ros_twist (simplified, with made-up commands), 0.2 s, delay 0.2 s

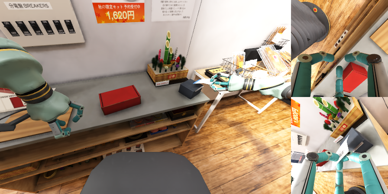R 626 -394 151, 64 69 -34, -23 -25 -94, 0, tips 0 -9 132, 6 3 132, -6 3 132. L 313 273 175, 5 1 -100, 13 99 2, 30, tips 0 23 133, 20 -11 133, -20 -12 133. Base. Head 0 42. Camera 108 -1 498, 74 0 -67, 0 -100 0

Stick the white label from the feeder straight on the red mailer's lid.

right_twist: {linear: {x: -0.009, y: 0.233, z: 0.001}, angular: {x: 0.00, y: 0.00, z: -0.13}}
right_gripper: {position: 0.000}
right_thumb: {thumb_x: 0.000, thumb_y: 0.000, thumb_z: 0.000}
right_index: {index_x: 0.000, index_y: 0.000, index_z: 0.000}
right_middle: {middle_x: 0.000, middle_y: 0.000, middle_z: 0.000}
left_twist: {linear: {x: 0.249, y: 0.064, z: -0.004}, angular: {x: -0.12, y: -0.25, z: 0.44}}
left_gripper: {position: 0.030}
left_thumb: {thumb_x: 0.000, thumb_y: 0.000, thumb_z: 0.000}
left_index: {index_x: 0.000, index_y: 0.000, index_z: 0.000}
left_middle: {middle_x: 0.000, middle_y: 0.000, middle_z: 0.000}
cmd_vel: {linear: {x: 0.000, y: 0.000}, angular: {z: 0.00}}
head: {pan: 0.00, tilt: 0.00}
